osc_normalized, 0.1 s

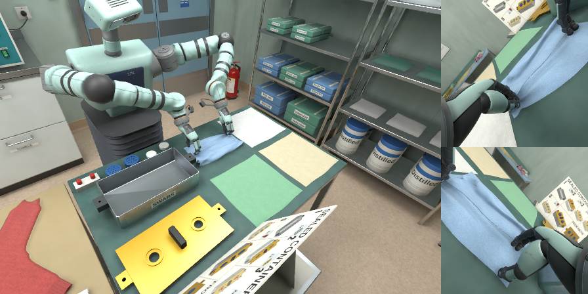R 495 109 856, 2 0 -100, 100 0 2, 46, tips 12 10 105, 18 69 105, 4 68 105. L 483 302 855, 2 -1 -100, -100 1 -2, 0, tips 14 -49 101, 18 -59 105, 4 -58 104. Base. Camera 1123 -320 1517, -56 52 -65, 64 76 6

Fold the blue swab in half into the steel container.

[0.000, -0.001, 0.003, 0.000, 0.000, 0.000, 0.37, 0.000, 0.016, -0.002, 0.000, -0.021, 0.000, 0.000, -0.024, 0.000, 0.000, 0.000, 0.000, 0.000, 0.000, 0.000, 1.00, 0.000, 0.000, 0.000, 0.000, 0.000, 0.000, 0.000, 0.000, 0.000, 0.000, 0.000, 0.000]
